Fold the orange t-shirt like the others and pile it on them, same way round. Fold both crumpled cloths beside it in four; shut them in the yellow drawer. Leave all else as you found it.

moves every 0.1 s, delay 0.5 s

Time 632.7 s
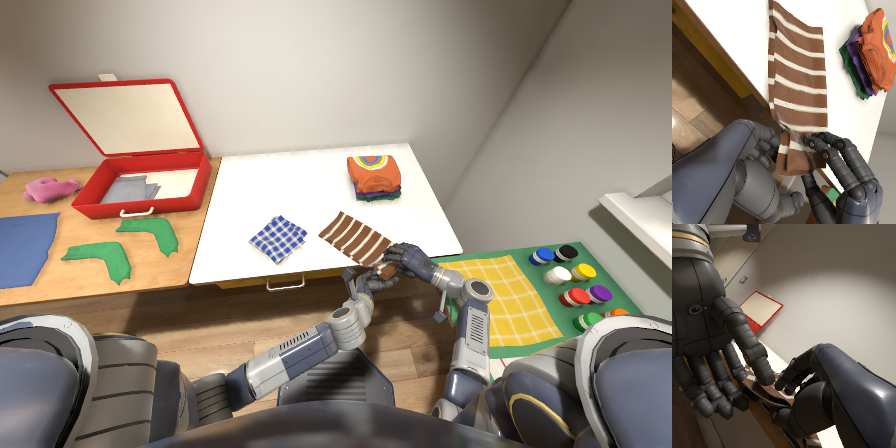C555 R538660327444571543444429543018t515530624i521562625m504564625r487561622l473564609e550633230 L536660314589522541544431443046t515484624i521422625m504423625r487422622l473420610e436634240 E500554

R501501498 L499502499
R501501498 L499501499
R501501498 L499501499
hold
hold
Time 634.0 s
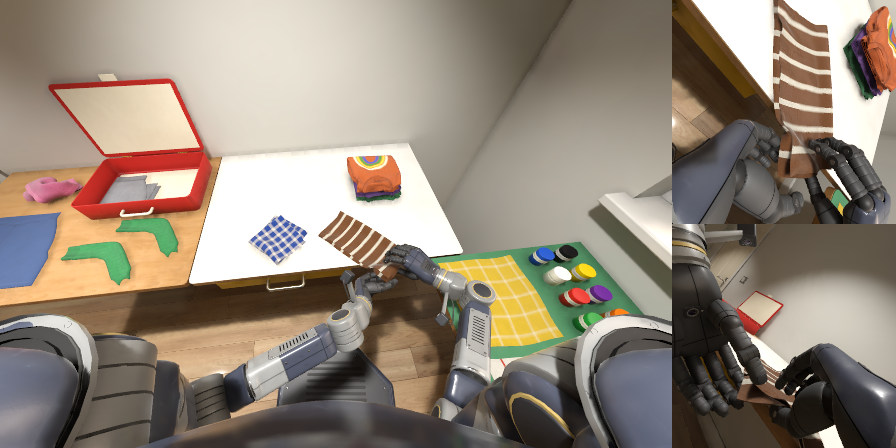C555 R540661326444571543444429543018t515530624i521563625m504564625r487564622l473566609e550633230 L535662314589522541544431443046t515484624i521422625m504423625r487422622l473420610e435634240 E500554

R501501498t500503500i500495500m500495500r500494499l500495500
R501501498t500503500i500495500m500495500r500494500l500494500
R501501498t500504500i500495500m500495500r500495500l500494500
R502501498i500495500m500495500r500495500l500494500
R502501498t500504500i500495500m500495500r500495500l500494500
R501501498t500505500i500494499m500495500
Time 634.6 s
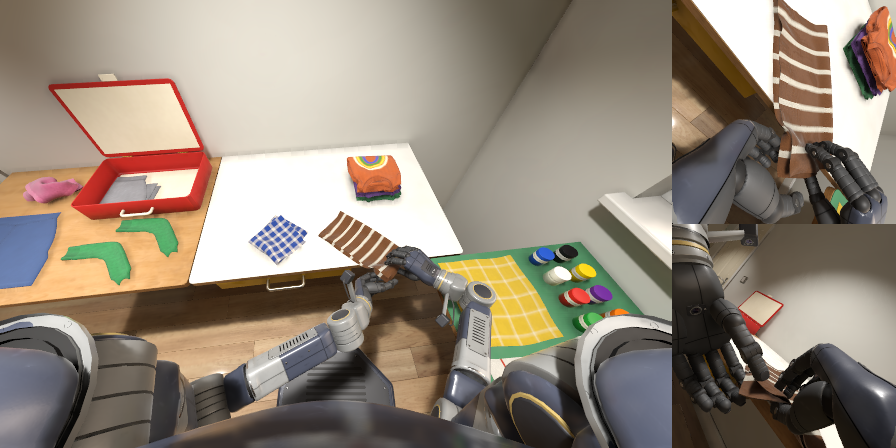C555 R540662326444571543444429543008t515535624i521558625m504558625r487556622l473559609e550633230 L535662314589522541544431443046t515484624i521422625m504423625r487422622l473420610e435634240 E500554

R500501498t500506500i500493498m500495500
Rt500504499i499495499m500499500
Rt502520493i498488495m500494497
Rt504534484i497481491m501490494
Rt506543477i497476488m501487493
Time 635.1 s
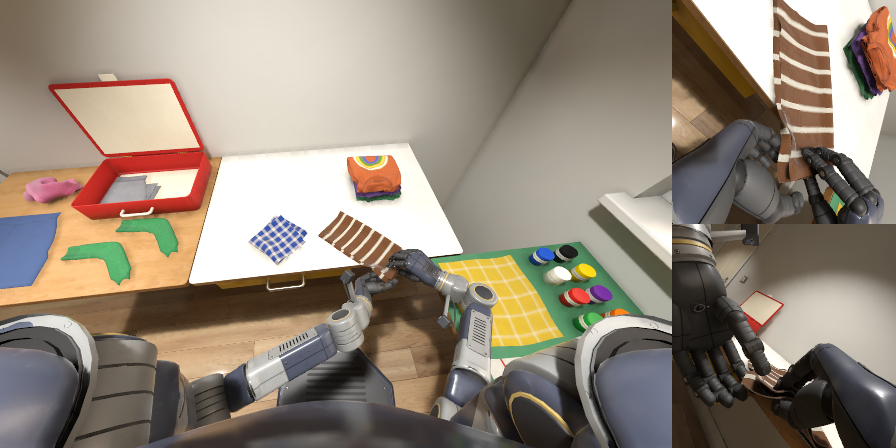C555 R541663325444570543444429543000t515537625i521553626m504551626r487548622l472550610e549633230 L535662314589522541544431443046t515484624i521422625m504423625r487422622l473420610e435634240 E500554

Rm502488493
hold
Rt506540478
hold
hold
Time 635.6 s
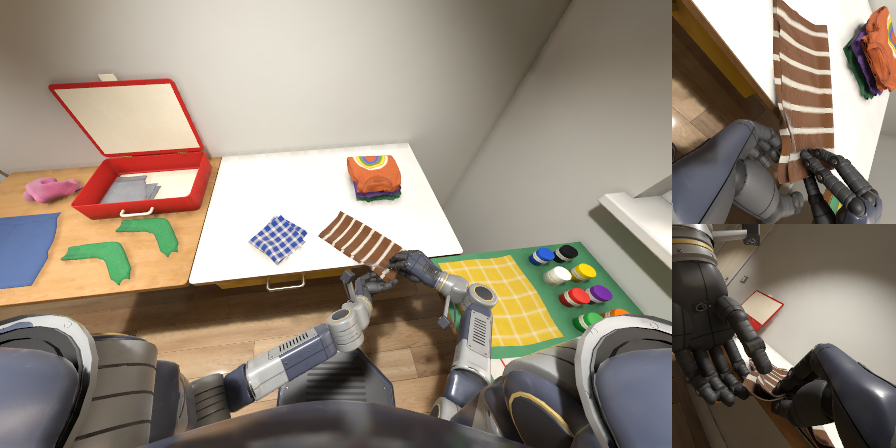C555 R541663325444571543444429543000t514538625i522550626m504549626r487547622l472549610e549633230 L535662314589522541544431443046t515484624i521422625m504423625r487422622l473420610e435634240 E500554

L498503496
L496506494
L495506492
L494505492
L493504491
L492503490e488498501
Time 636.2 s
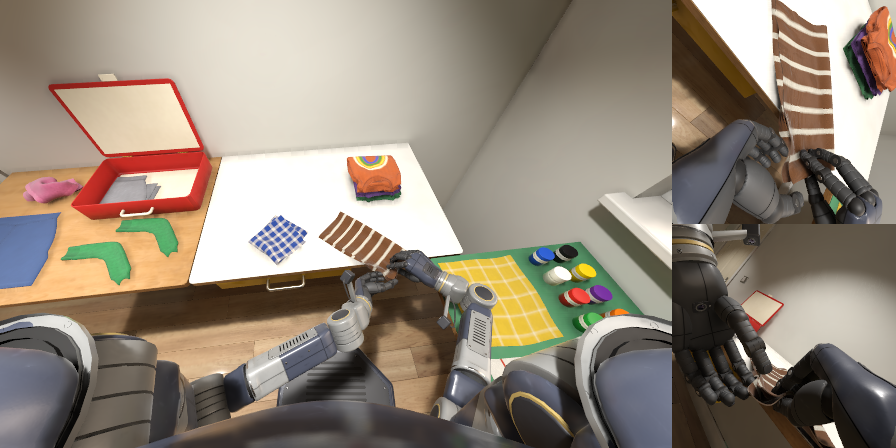C555 R541663325444571543444429543000t513539625i522550626m502549626r487547622l472549610e549633230 L535662314589522541544431443046t515484624i521422625m504423625r487422622l473420610e435634240 E500554

L490501489504500505500
L490499488507501509500
L488499486509500511500
L487498485509500511500
L485498484509500511500
